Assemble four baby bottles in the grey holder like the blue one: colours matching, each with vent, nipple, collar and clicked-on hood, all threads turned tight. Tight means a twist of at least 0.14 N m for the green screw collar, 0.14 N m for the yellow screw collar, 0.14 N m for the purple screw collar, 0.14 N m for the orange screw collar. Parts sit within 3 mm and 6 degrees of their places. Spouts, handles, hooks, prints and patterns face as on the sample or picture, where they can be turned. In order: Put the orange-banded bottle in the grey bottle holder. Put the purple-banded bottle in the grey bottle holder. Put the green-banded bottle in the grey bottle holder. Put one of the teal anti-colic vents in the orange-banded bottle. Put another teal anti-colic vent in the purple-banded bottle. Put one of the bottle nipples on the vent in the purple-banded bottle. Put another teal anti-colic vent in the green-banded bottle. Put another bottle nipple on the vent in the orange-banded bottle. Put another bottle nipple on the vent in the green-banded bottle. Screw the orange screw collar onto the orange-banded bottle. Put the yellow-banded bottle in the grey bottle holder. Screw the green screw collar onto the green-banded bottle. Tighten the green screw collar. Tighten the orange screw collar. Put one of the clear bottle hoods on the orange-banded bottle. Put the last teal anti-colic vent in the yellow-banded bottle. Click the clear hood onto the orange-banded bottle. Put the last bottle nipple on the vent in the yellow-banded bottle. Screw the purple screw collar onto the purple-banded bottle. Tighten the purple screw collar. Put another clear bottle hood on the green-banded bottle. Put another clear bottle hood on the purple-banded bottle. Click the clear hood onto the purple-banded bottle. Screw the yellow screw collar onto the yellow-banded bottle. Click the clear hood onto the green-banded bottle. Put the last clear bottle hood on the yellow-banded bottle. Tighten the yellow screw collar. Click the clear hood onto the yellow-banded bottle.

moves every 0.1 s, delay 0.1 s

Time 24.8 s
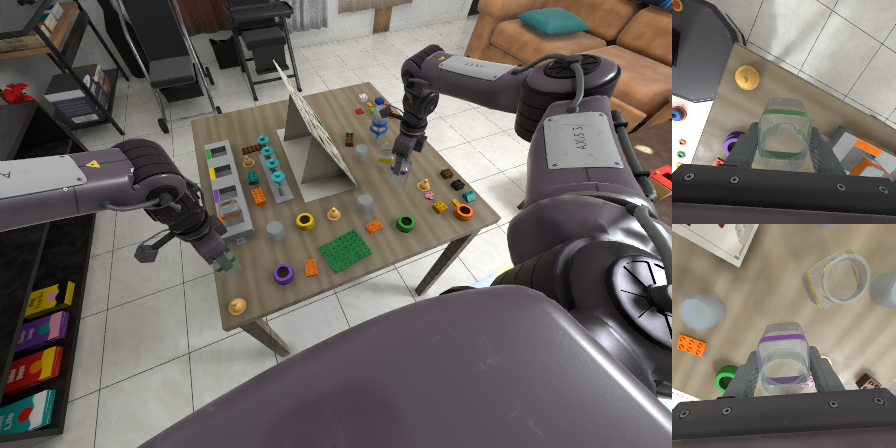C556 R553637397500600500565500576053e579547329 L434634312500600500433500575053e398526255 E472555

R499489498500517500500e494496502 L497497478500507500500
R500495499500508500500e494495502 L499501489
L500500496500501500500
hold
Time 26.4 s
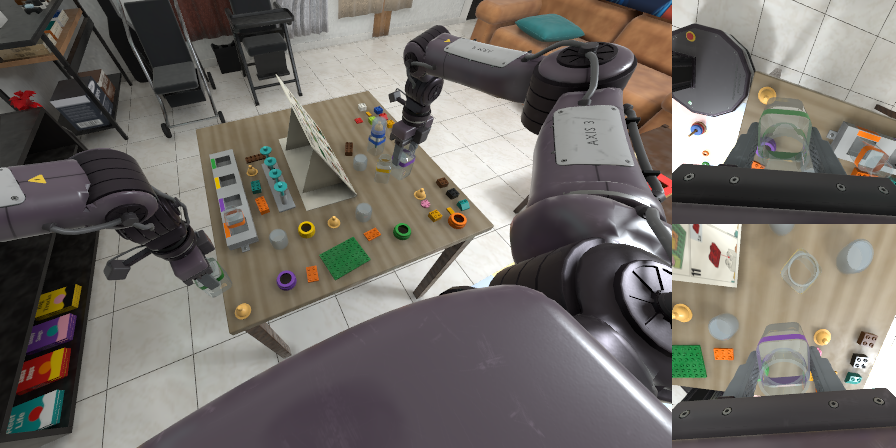C556 R553631397500600500580500560053e579543329 L433631304500600500440500580053e395522251 E472555

Le501496504
hold
hold
hold
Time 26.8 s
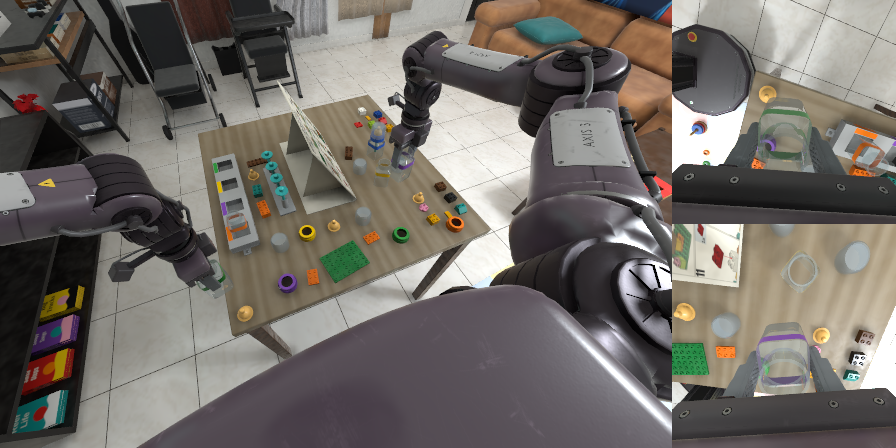C556 R553633397500600500580500560053e579545329 L433633304500600500440500580053e395524251 E472555

hold
R500498498 B500503498
B502510492
B504519483
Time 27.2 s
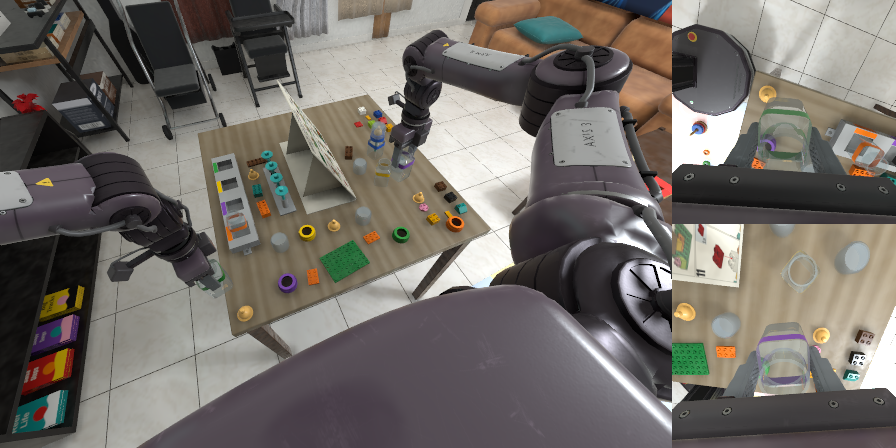C556 R553633396500600500580500560053e578545328 L433632304500600500440500580053e394524251 E472555

B506528475
B507537468
B509546461
B510552455
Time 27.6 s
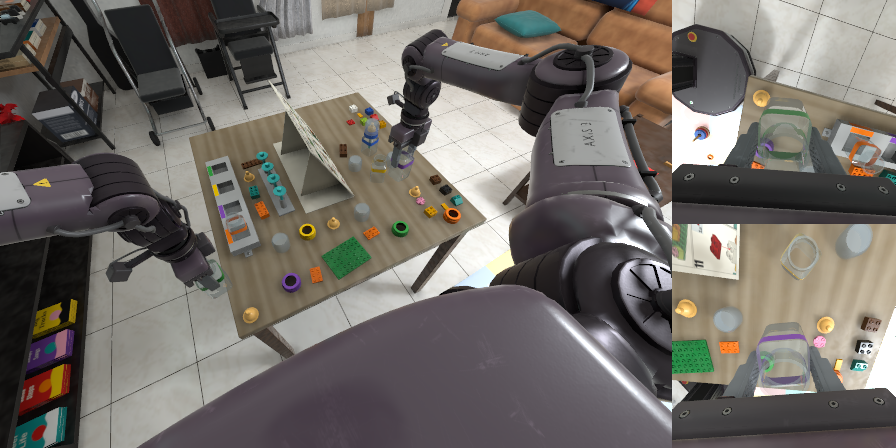C556 R552633396500600500580500560053e577545327 L432632304500600500440500580053e392524251 E472555

B512557450
B513561447
B514563444
B515565443
